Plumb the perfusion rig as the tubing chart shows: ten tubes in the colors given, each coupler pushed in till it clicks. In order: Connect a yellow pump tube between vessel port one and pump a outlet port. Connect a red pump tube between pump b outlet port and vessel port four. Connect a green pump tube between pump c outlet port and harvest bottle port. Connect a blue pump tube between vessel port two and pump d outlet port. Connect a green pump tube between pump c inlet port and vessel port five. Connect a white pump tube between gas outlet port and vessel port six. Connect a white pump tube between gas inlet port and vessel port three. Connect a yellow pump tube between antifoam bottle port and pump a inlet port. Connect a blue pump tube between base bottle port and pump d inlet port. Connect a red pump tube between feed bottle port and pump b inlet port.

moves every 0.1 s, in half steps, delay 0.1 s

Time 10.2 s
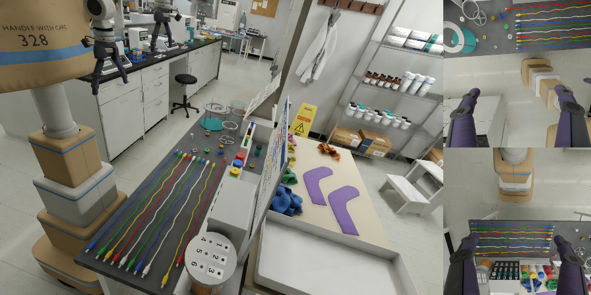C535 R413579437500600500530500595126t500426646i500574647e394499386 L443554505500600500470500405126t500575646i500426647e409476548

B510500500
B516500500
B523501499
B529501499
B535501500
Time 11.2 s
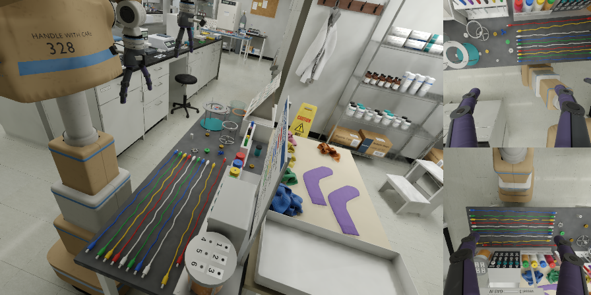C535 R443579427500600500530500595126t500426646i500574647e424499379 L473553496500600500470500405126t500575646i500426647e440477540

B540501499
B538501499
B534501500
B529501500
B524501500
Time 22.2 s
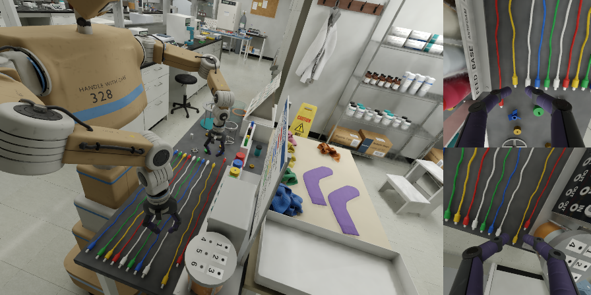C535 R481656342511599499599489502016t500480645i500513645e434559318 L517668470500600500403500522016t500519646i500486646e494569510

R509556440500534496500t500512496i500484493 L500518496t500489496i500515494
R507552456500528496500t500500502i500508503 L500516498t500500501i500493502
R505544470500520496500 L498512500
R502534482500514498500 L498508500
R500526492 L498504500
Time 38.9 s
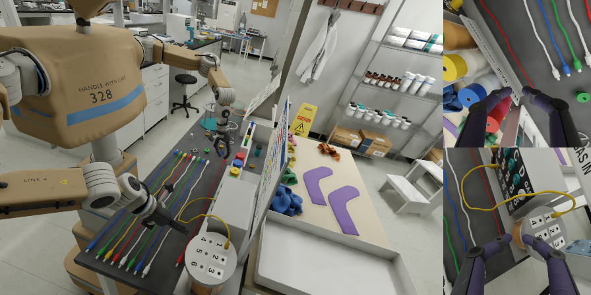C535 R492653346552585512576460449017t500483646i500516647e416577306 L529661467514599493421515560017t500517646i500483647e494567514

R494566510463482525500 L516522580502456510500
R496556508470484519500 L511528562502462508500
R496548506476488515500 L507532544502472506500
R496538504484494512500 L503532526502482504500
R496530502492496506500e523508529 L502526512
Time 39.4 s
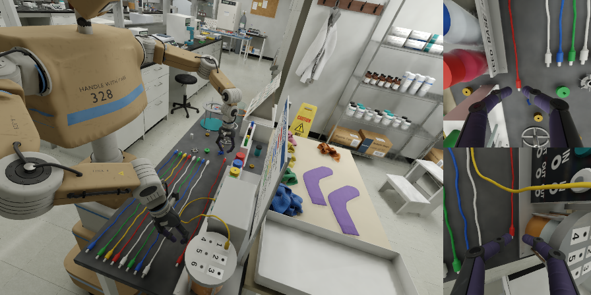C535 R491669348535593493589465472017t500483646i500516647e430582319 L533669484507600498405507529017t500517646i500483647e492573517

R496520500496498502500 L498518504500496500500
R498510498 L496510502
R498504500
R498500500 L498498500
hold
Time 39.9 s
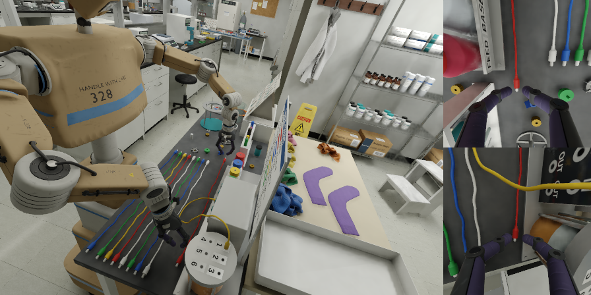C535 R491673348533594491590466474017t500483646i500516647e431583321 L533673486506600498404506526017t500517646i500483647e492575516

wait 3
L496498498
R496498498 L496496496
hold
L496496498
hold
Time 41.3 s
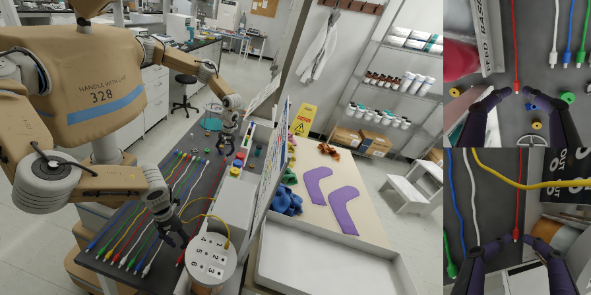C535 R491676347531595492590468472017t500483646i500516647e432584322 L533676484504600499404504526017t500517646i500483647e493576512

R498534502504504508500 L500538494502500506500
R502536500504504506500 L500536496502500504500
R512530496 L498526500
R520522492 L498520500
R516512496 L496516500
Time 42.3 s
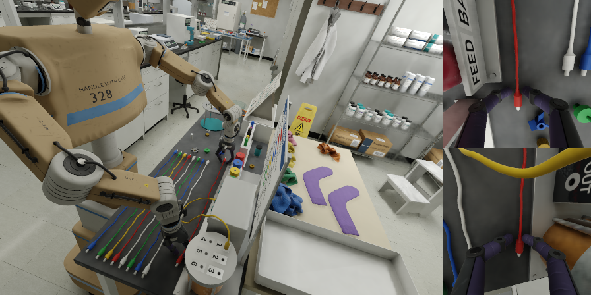C535 R493687347519598495593481469014t500486645i500516647e437588333 L534687483500600500404500526016t500517646i500484646e490586498

R486500504506500520500t500497502
R486502504506500520500t500496502 Lt500500501i500500501
R484504504506500520500t500495502
R484502506504500518500
R486500504502500510500t500493502
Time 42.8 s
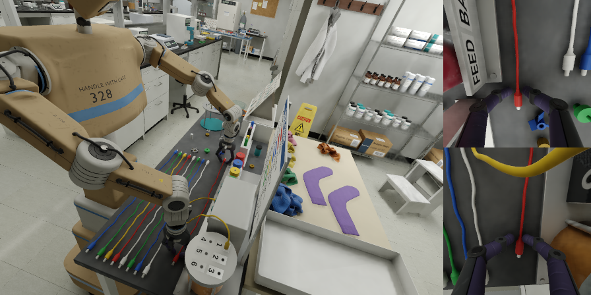C535 R491687348502600500595498468014t500486645i500517646e443588347 L534687483500600500404500526016t500517646i500484647e490586497

Rt500493502
Li500499500
Rt500495502i500499500
R492500500t500502501i500495500 Lt500494500i500505500
Rt500504500 L494500502
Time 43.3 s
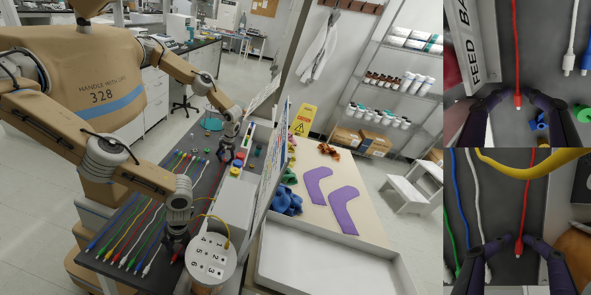C535 R490687348500600500595500468015t500484646i500516646e444588349 L534687483500600500404500526015t500516646i500485647e490586497

R494500498500500500500t500505500i500495500 L496500504i500505500
R496500496t500505500i500495500 Lt500494500i500505500
Rt500505500i500495500 Lt500495500i500505500
Rt500505500i500495500 Lt500499500i500505500
Rt500501500i500499500 L494500502t500495498i500507497
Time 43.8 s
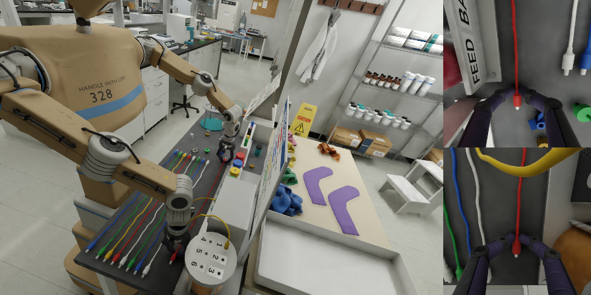C535 R490687348500600501595500468004t500489647i500510647e444588350 L534687484500600500404500527004t500510647i500490647e490586498

Rt500507497i500490496 Lt500489495i500516493
R494500500t500513494i500482491 L494498502t500483492i500523488
R494496500t500517492i500477488 L494492502t500483492i500523488
R490490500 L494482502
R478476502 L494460502
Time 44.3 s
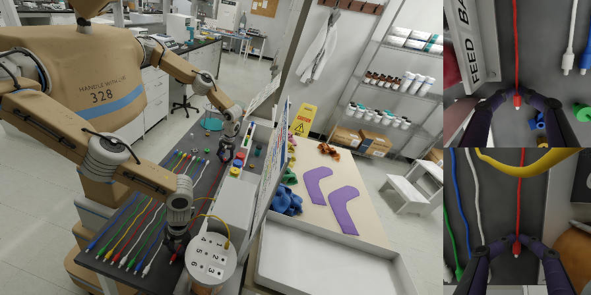C535 R490687348500600500595500468001t500491646i500509646e444588348 L534686484500600500404500526001t500509646i500491647e491584500

R466466503 L490436504t500489495i500516492e517454540
R452470507 L478424508t500493497i500510496e515442556
R440482513 L464426513
R434486513 L446448521
R436484513e473498459 L429472527
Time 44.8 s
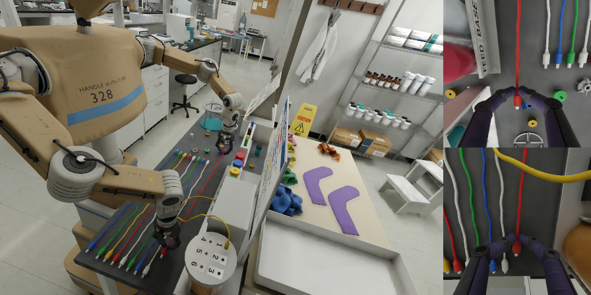C535 R479681351501600500595499468001t500491646i500509646e435587329 L528671485501600500404501527001t500509646i500491647e492572517

R444474511 L421478526
R456462507 L429472525
R470460503e494478480 L452464517502500502500
R484466500 L476460507
R492466500 L492456500502502504500
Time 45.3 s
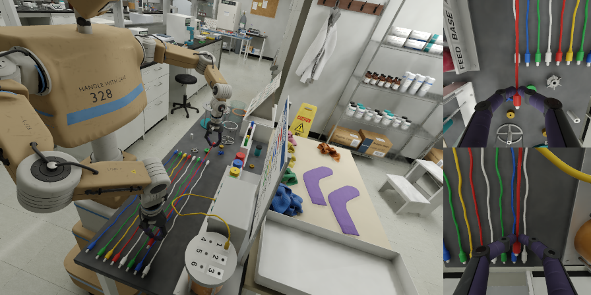C535 R470673353501600500595499468001t500491646i500509646e432583322 L514663490501600500404501527001t500509646i500491647e489569530

R496462502502502500500 L498450494500506506500
R504444502510510490500 L504430480500522514500e519448466
R510428502520518478500 L511414466497540524500t500493497i500509496e527420435
R520424496527522473500t500513494i500481491 L519414440495552526500e530418397
R528430493529522471500t500511496i500484493 L520430418491554524500i500511495e525438374
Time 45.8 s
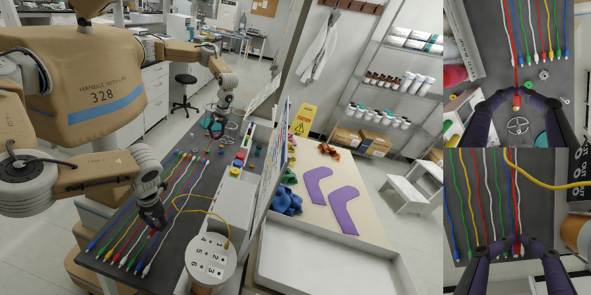C535 R472658354514598512590492457001t500491646i500509646e424578312 L516646482486599499415489551001t500509646i500491647e493554519

R536434491529522471500t500511495i500483492 L512454400488552520500t500492497i500512495e517468370
R540436489529524471500t500512494i500482491 L500478390484552516500t500491496i500513494e507492370
R544440487529524469500t500513493i500480490 L486500386482550510500t500492497i500511495
R546444485529524469500t500514493i500479489 L478512388480546504500
R548444483529524469500t500515493i500478489 L470522389478542498500
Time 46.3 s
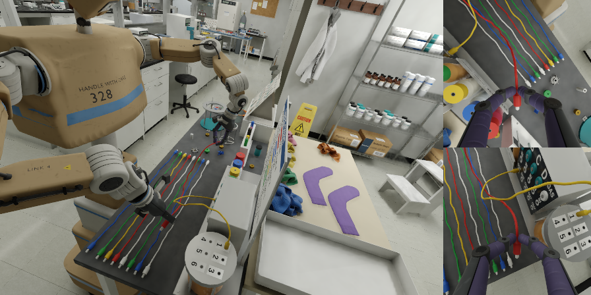C535 R485642351544585529575483436001t500491646i500509646e408576302 L516641454473596495448490585001t500509646i500491647e495551490

R548448483529522469500i500477488 L470528395476538491500t500492496i500513494
R552450483529524467500 L468536395476538485500t500490495i500515493
R554452481529524467500t500515492 L470542399476536479500t500489495i500517492
R556456479529524469500 L472550403477534471500t500487494i500519491
R556462479529524469500 L474554405477530467500t500486493i500521489
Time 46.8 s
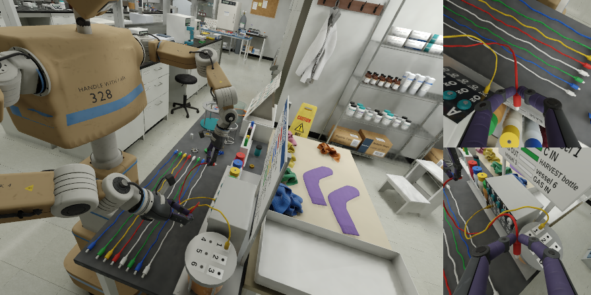C535 R500629346571560536555484418001t500491646i500509646e398580300 L509652425484597484480512597000t500508646i500491647e493559479

R558476479529524469500e496532510 L480562412479528462500t500485492i500523488
R556496481527524469500 L484568416481528456500
R542524489525522471500 L492570428483524452500
R524548499525520473500 L497566442487520454500
R512558506521518474500 L503558456491516456500
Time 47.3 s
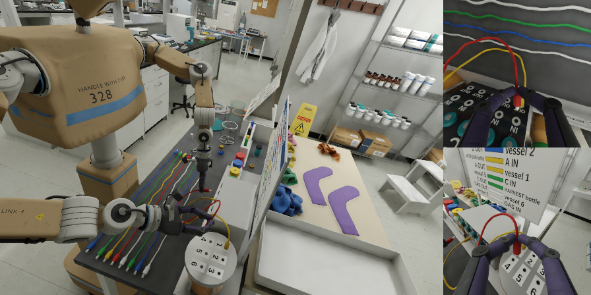C535 R513630341590531531534494406001t500491646i500509646e397592305 L506670404515594471512528595000t500508646i500491647e487571469

R508554510516516478500 L507552466493512462500e471562475
R506544508512512486500 L510544478495508470500e472562485
R506534508508508492500 L510536488498506478500e474554491
R504522508504504494500 L508526492498502486500e478540492
R502514506 L506518498t500486493i500522489e484528494
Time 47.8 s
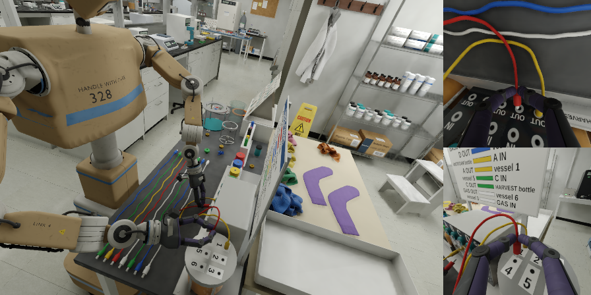C535 R515641342595517525525500403001t500491646i500509646e398605314 L509681397534588466526526593000t500508646i500491647e481585465

R502506502 L504508500t500490496i500516493
R500502504 L500504502t500494498i500509496
R500500504
hold
hold
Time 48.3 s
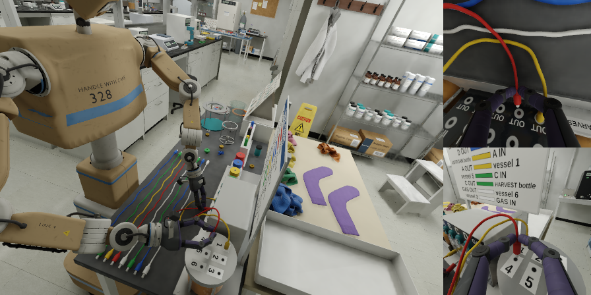C535 R516643342595517525525500403001t500491646i500509646e399606315 L510683396534587466526526593001t500509646i500491647e480587464

hold
Rt500515493i500479489
Rt500510495i500485493 L500496504
R498496506t500506498i500491497 L500498506
L500498506
Rt500507497i500490496
Rt500508497i500488495
Rt500509496i500487494
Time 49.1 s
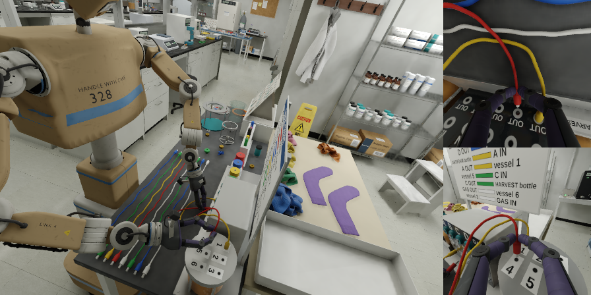C535 R516643342595517525525500403002t500491646i500509647e399606315 L510683397534587466526526593001t500509646i500491647e480587465

Rt500510496i500486494 L500494502
R498504504t500511495i500485493 L508488502
R498510504t500508496i500488494 L516482502
R500510504t500506497i500491496 L516486502
R502508504 L510494502
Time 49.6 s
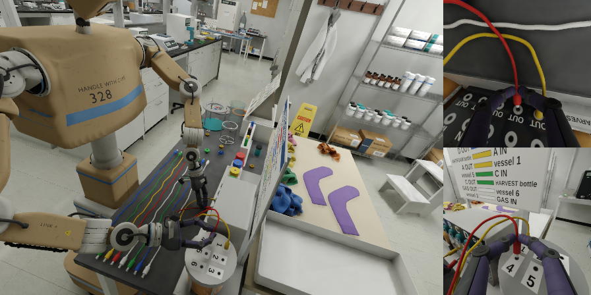C535 R516645342595517525525500403001t500491646i500509647e399607316 L512681397534587466526526593001t500509646i500491647e480585465

R504506504t500507497i500490496 L506500500
R504504504t500508497i500488495 L504500500
R502502504t500509496i500487494 L506500500
R500502504 L506498500
R496502502t500511495i500485493 L506492502
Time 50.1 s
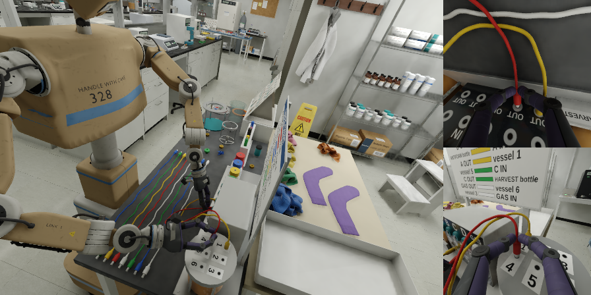C535 R517647343595517525525500403001t500491646i500509647e400608317 L514682396534588466526526593001t500509646i500491647e479586463

R490500498t500512495i500483492 L504486504500500498500
R486500498 L506484506
R488502498t500513494i500481491 L506484506
R492502500t500511495i500484493 L506484506
Rt500506497i500490496 L506484506
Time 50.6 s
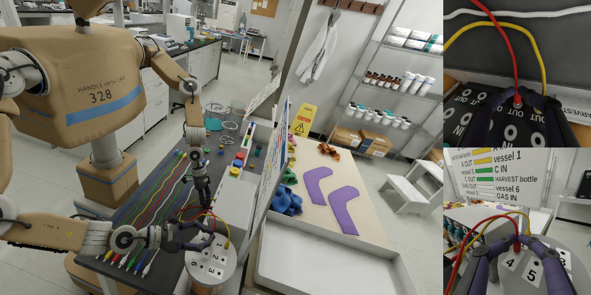C535 R515647342596516525525500403001t500491646i500509647e399608317 L514680396534588466526526593001t500509646i500491647e481584464

hold
hold
hold
Lt500493497i500511495
R498504502 L508494502t500492496i500513494
R498508502 L512494502
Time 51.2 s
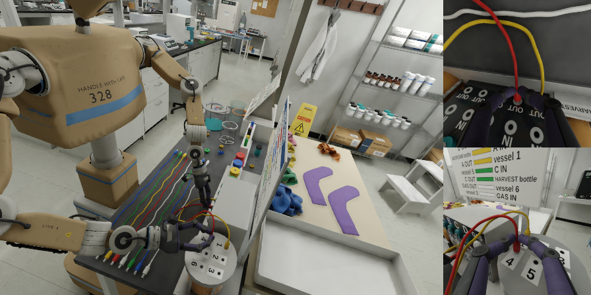C535 R515647342596516525525500403002t500490646i500509647e399608317 L514678397534588466526526593001t500508646i500491647e481584465

R498514502 L516494502t500490495i500515493
R498520502t500508497i500489495 L522494500t500489495i500516492
R498526502t500509497i500488495 L524494501i500517492
R496530502 L530494501t500488495i500519491
R496534502t500506497i500491496 L534494499
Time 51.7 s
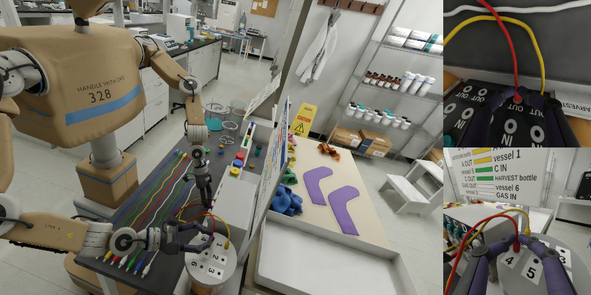C535 R515648342596514525525500403001t500491646i500509647e400609319 L516678397533588466527526593000t500508646i500491647e480584464

R498538500 L536494499t500487494i500521490
R500532502 L532494501t500486493i500522489
L532494501t500485493i500523488
R498526502t500508497i500489496 L528494501
R496516502t500509497i500488495 L518496500
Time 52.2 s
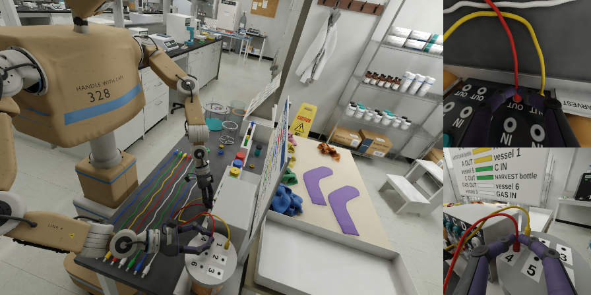C535 R515650342596513524525500403002t500490646i500509646e401610320 L517678396532588466527526593000t500507646i500491647e479585463

R496506504t500510496i500486494 L510496502
R498498504e498488488 L504496502
R498496502t500506498i500491497 L502496502e502506508
L502496502e500508506
R498496504 Le498504502
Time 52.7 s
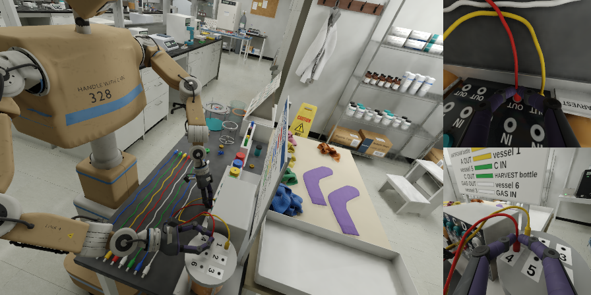C535 R515649342595517525525500403001t500490646i500509647e400608317 L517678396534588466526526593000t500507646i500491647e481585465

hold
hold
Rt500505498i500492497 L500496502t500487493i500521489
R500496502t500500499i500498498 L498496502t500496497i500510495
R500494502t500495499i500505499 L496496504t500506500i500497499
R498492502t500493500i500507500 Lt500509500i500493500
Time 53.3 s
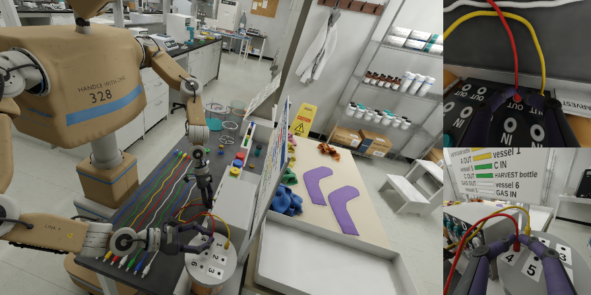C535 R515649342595517525525500403003t500490646i500509647e399608317 L516678396535587466526526593001t500509646i500491646e481585465

R494492502t500493500i500508500 L494494506t500509501i500491501
R488492500t500496500i500504500 L492488508t500505501i500494501
R472486495496498504500t500499500 L488476518500496502500t500501500
R456476495492494508500 L483464530500490504500
R440462493484484518500 L477456552500476510500i500501500
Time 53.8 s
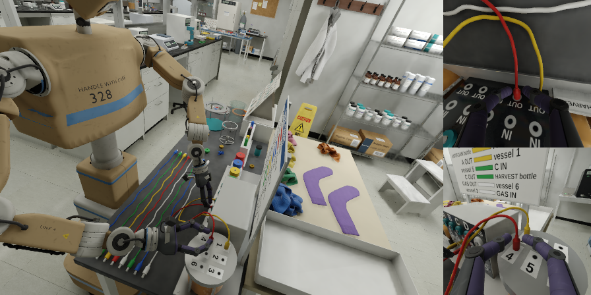C535 R511647341595519525526499403017t500483646i500516646e395604312 L515675398535588467524526594017t500517646i500483647e484582470

R430452493473476527500 L472452573500462514500e531472549
R426446494467472533500 L472456587502454518500
R422448498465470537500 L474462595502450520500
R414456498463468539500 L474468601502448522500
R410472500463466539500 L474476603502446520500
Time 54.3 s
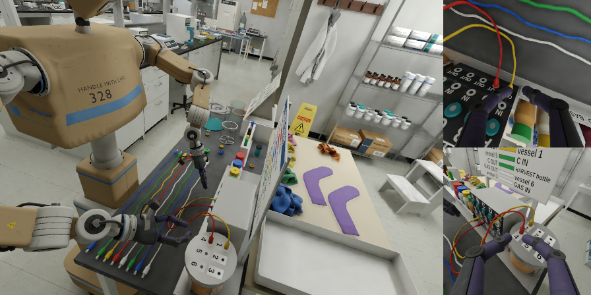C535 R492636339579550535548485413016t500483646i500516646e385580298 L508664419532592479485527595016t500517646i500484647e492577485

R410494502463468539500 L476482606504446520500i500499500e513490554
R414516502463468539500 L476486608504446522500e515470552
R422538504463468539500 L478490608502446522500e515456556
R432554505465468539500 L478494608502446522500e509466562
R446566507465468539500 L478498606504448522500e505472566
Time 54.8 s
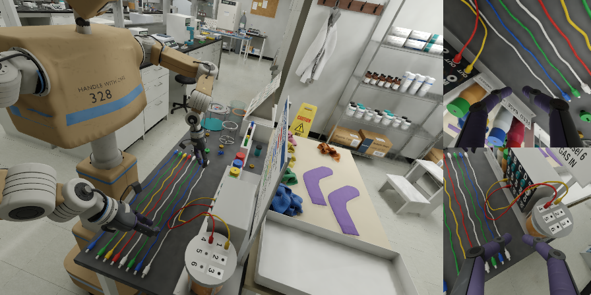C535 R469641339547583531575481437016t500483646i500516646e389573296 L502661446522597492439520577017t500517646i500483647e495571501

R456572507465470537500 L480504604504450522500e499482570
R464572507465472535500 L482510598502452520500
R472570507467474533500 L482518590502454518500
R480562508471478529500e589514540 L484526574502462516500
R486554506475480523500e579504540 L489530558502468512500
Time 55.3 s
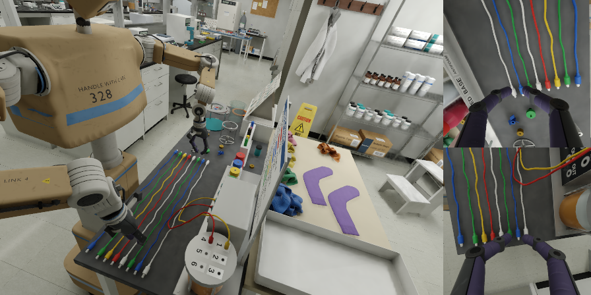C535 R459661340513599512592492463016t500483646i500516646e410579304 L497664471506600499410506543017t500517646i500483647e492570520

R488544504482486518500e561500533 L491532540502476508500
R492536502488490512500e543502527 L493530524500486506500
R494528500e528504519 L496524512
R496520500498498502500 L496516506500498500500
R496510502 L498508502
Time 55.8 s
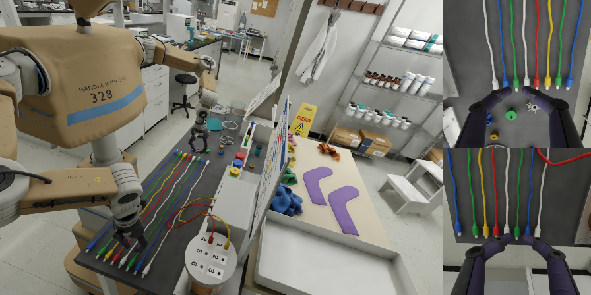C535 R457671340500600500596500473016t500483646i500516646e419579309 L495672479500600500404500529017t500517646i500483647e490575524

R498504502 L498502500
L498500500500500500500
hold
R498498502
hold
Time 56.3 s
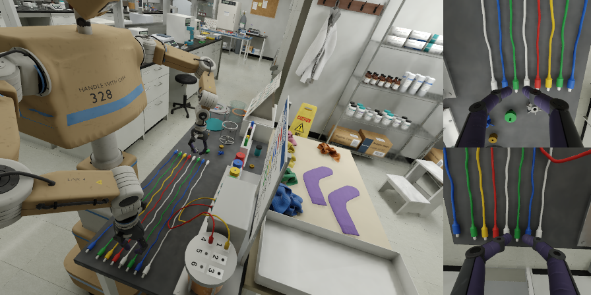C535 R456673340500600500596500473016t500483646i500516646e419580310 L495673478500600500404500529017t500517646i500483647e490575524

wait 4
R498498498 L498498500
hold
hold
hold
R496506502498502500500 L496506498500498500500
R494518502 L494518496500496500500
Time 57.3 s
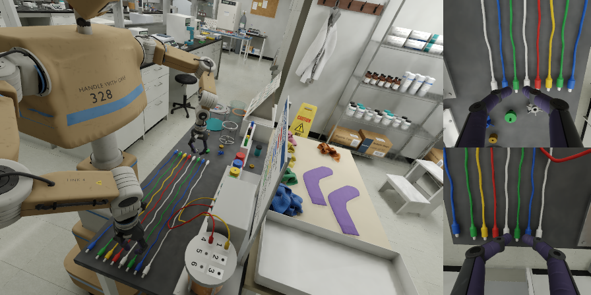C535 R457673340500600500596500473016t500483646i500516646e419580310 L495673478500600500404500529017t500517646i500483647e490576523

R494536502500502500500 L496536496500494500500
R494548500500504500500 L496548496500494500500
R496544500 L496546498
R498532500 L498532500
R498524502 L498522500
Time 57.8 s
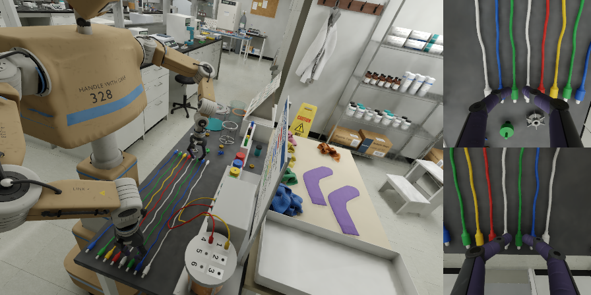C535 R456683340500600500595500470016t500483646i500516646e419586312 L495684477499600500403499525017t500517646i500483647e489582520

R498518500 L498516500
R498510500 L498510500
hold
L498500502
hold
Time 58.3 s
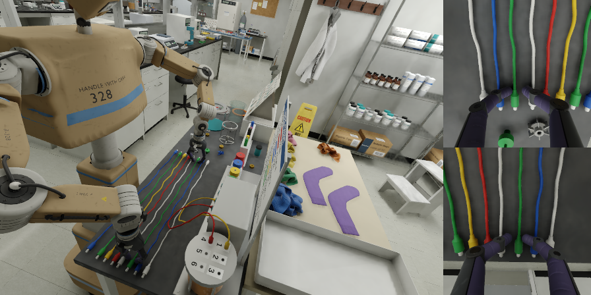C535 R456687340500600500596500470016t500483646i500516646e419588313 L495687477500600500403500525016t500517646i500484647e488584520

L498500502500498500500
hold
hold
R498500500t500505500i500496500 Lt500496500i500505500
L498500504
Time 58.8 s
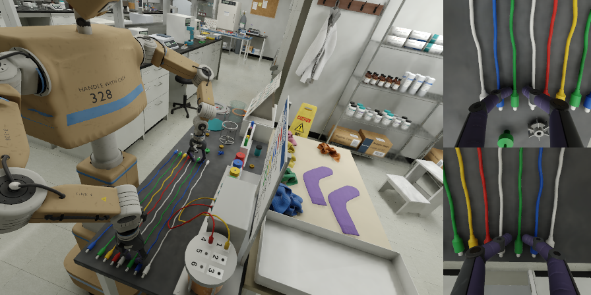C535 R456687340500600500595500470016t500483646i500516646e419588313 L495687477500600500403500524016t500517646i500484646e488584520

Rt500505500 Lt500496500
R498500500t500505500i500496500 Lt500496500i500504500
Rt500505500i500496500 Lt500496500i500504500
Rt500505500i500496500 Lt500496500i500504500
Rt500503498i500496498 Lt500501500i500505500
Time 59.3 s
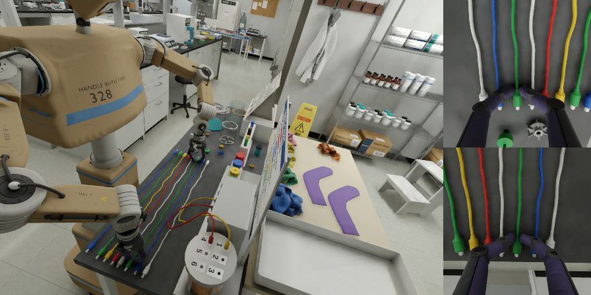C535 R456687340500600500596500470005t500490646i500511647e419588313 L495687477500600500403500524005t500511646i500489646e488584520

Rt500508496i500487494 Lt500497499i500505498
R498498500t500515493i500478489 L498496500t500491496i500512494
R498490502t500515493i500478489 L498490500t500485493i500520489
R502470506500496498500 L500470494496498498500t500485493i500521489
R508450514500490496500t500512494i500481491 L502450486490494496500t500488495i500517492
